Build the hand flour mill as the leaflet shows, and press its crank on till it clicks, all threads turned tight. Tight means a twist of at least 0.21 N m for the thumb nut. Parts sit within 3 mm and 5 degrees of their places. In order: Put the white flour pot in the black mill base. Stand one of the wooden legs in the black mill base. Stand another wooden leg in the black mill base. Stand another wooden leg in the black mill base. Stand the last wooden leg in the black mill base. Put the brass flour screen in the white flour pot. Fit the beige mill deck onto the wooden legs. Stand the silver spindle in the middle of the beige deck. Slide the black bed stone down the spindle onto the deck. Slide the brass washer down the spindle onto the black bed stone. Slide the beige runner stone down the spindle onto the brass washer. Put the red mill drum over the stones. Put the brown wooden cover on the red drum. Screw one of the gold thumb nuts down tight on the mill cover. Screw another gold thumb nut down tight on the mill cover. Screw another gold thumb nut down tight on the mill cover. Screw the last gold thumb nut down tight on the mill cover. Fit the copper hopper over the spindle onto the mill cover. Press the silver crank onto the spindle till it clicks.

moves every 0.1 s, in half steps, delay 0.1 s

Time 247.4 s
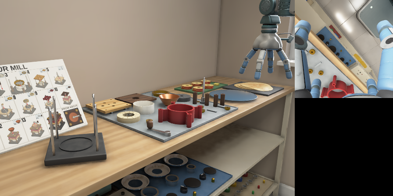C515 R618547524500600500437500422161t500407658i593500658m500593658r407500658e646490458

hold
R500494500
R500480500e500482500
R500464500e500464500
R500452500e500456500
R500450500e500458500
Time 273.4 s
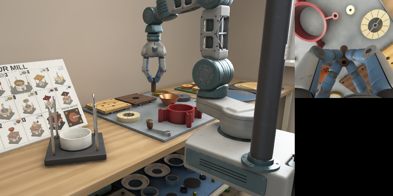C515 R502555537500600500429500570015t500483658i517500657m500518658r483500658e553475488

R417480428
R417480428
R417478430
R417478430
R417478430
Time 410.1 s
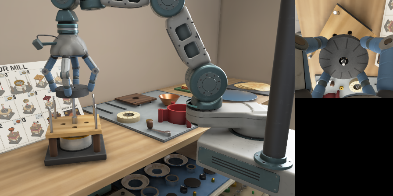C515 R438549454500600500496500600090t500445657i554500657m500554657r446500657e510483454

R502558500
R502540500
R500518500
hold
hold
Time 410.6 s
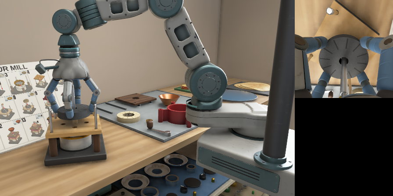C515 R438563454500600500496500600090t500445657i554500657m500554657r446500657e509483454

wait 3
R502498500
R502504500
R500508502
R500508502
R502508500
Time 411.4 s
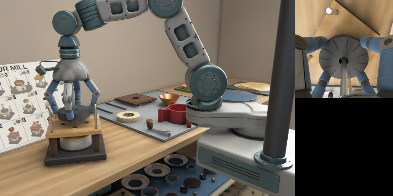C515 R438564454500600500496500600090t500445657i554500657m500554657r446500657e509484454

R502508500
R500508500
R500508500
R502506500
hold
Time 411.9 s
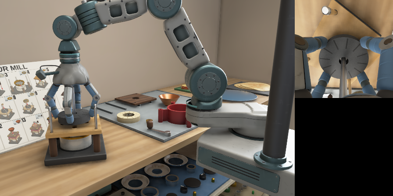C515 R438567454500600500496500600090t500445657i554500657m500554657r446500657e508484454

hold
hold
R500500500t500512498i481500496m499480496r520500496
Rt500504499i493500499m500493499r507500499
Rt500499500i501500500m500501500r499500500
Rt500497500i503500500m500503500r497500500
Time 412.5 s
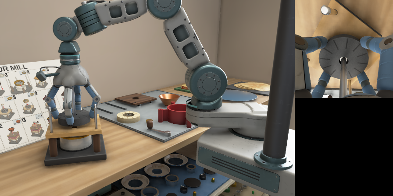C515 R438568454500600500496500600092t500444657i555500657m500555657r445500657e508484454

Rt500495500i505500500m500505500r495500500
Rt500489500i511500500m500511500r489500500
Rt500491500
hold
hold
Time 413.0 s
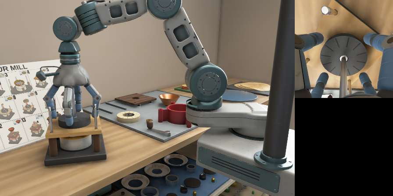C515 R438568454500600500496500600112t500434657i565500658m500565657r435500657e508484454

Ri501500500r499500500
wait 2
R502476500
R502450500
R500422500
R500404502
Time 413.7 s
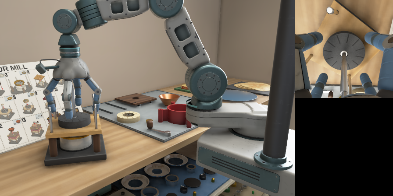C515 R438561454500600500496500600114t500433657i567500658m500566657r433500657e509483454

R504396506
R511396513t500507500i494500500m500494500r506500500
R528408532t500513500i488500500m500488500r512500500
R546430551500502498500t500513500i488500500m500488500r512500500
R561464571500504498500t500513500i488500500m500488500r512500500
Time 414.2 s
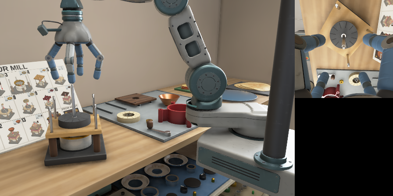C515 R442535459500600500496500600098t500442657i560500658m500559657r440500657e513481455

R569494577t500512500i488500500m500488500r512500500
R571516579500502500500t500512500i488500500m500488500r512500500
R571524579500504500500t500511500i488500500m500488500r512500500
R571528579t500511500i487500500m500488500r512500500
R571528579500504498500t500511501i487500500m500488500r512500500
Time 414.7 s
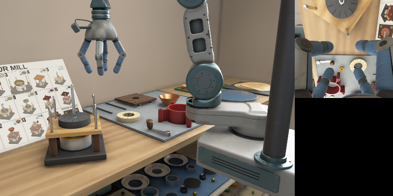C515 R461536479499600500499500600063t500460657i543500658m500542658r457500658e530476463

R571528579t500511500i487500500m500488500r512500500
R571528577500502500500t500501500i498500500m500498500r502500500
R571528577500502500500t500505498i491500497m500491497r509500497
R571528579500504498500t500503500i495500500m500495500r505500500
R569528579t500505499i492500498m500493498r507500498
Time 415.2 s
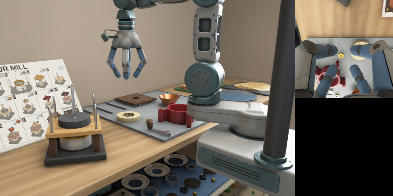C515 R480544500500600500501500600040t500471657i529500657m500530656r470500657e543475468

R569528577502504500500t500509497i486500495m500487495r513500495
R571528577t500500501i500500501m500499501r501500501
R571528577500502500500t500502500i496500499m500496499r504500499
R569530579500502498500t500496502i506500503m500506503r494500503
R569530579500504498500i505500502m500504502r496500502
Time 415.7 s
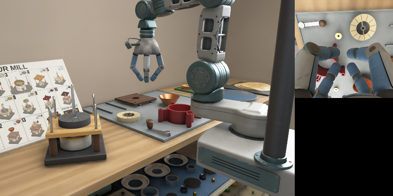C515 R498552522499600500504500600028t500476657i521500656m500522655r478500655e551475473

R571528577
R571528577502504500500
R571528577
R569528577500502500500
R569528579500502500500
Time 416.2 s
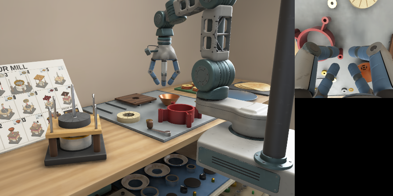C515 R517560543500600500507500600034t500474657i526500658m500526657r474500657e554475483

R571530579502504500500
R571528577
R569528577500504500500
R569530579
R571530579502502498500
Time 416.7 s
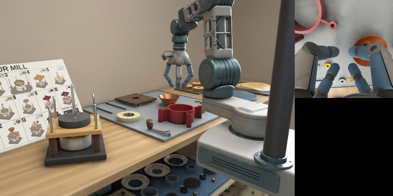C515 R536568564500600499510501600034t500474657i526500658m500526657r474500657e557476499

R571528577502502498500
R569528577502504500500
R569528577
R569528577502502500500
R563530573502502500500
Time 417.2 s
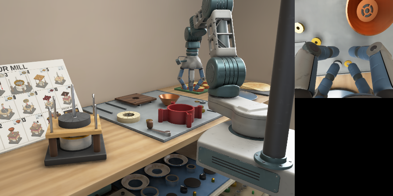C515 R555575585500600499512501599034t500474657i526500658m500526657r474500657e563481518

R556534562502504500500
R537536541
R517534519
R504522506
hold
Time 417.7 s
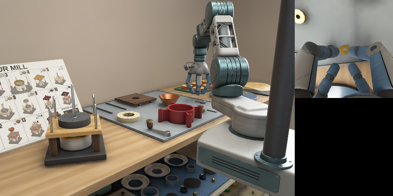C515 R565584597500600500514500599034t500474657i526500658m500526657r474500657e569488531

hold
hold
R498522500
R498542502
R498542502
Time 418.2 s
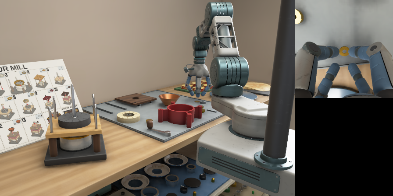C515 R565588597500600500514500599034t500474657i526500658m500526657r474500657e568489532

R500530500
R500520500
R500516502
hold
hold
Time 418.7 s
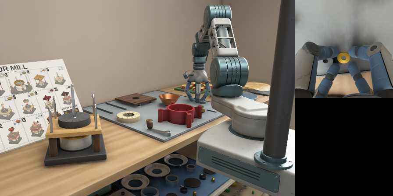C515 R565594597500600500514500599034t500474657i526500657m500526657r474500657e568492536

R500504500t500505500i494500500m500494500r506500500
Rt500511500i488500500m500488500r512500500
Rt500511500
Rt500503499i494500498m500495498r507500498
Rt500505498i491500496m500492496r513500495
Rt500505498i492500496m500492496r512500495
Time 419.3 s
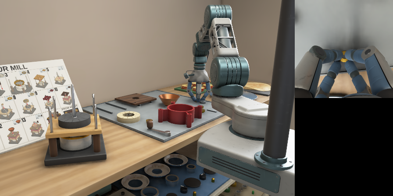C515 R565594597500600500514500599013t500483657i516500657m500516657r480500658e568492536

Rm500493498
Ri495500498
hold
hold
R498480498
R493456491
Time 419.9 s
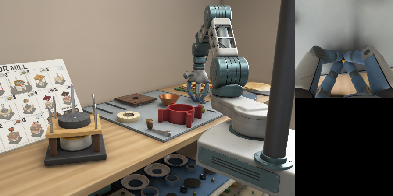C515 R565594597500600500514500599009t500486657i513500656m500513656r485500657e568492536

R472446468
R450452444
R435460429
R431466423
R431470421
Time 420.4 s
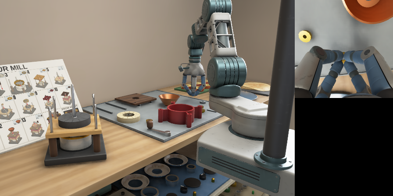C515 R555583587500600501514499599009t500486657i513500656m500513657r485500657e563484523

R431470421
R429470423
R429470423
R431470423e486486437
R431470421e490490439
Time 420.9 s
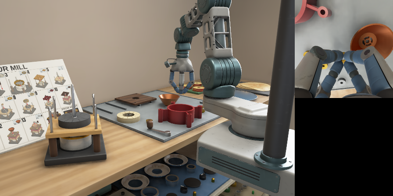C515 R537575566500600501514499599009t500486657i513500656m500513657r485500657e556477504

R431470423
R429470421
R429470421
R431472423
R431472423
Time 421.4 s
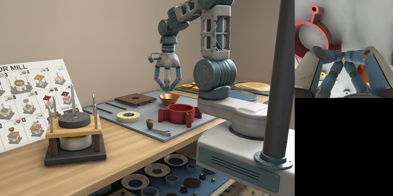C515 R518567545500600501514499599009t500486657i513500656m500513657r485500657e553475487

R429470423
R429470423
R431470423
R431470423
R429470423
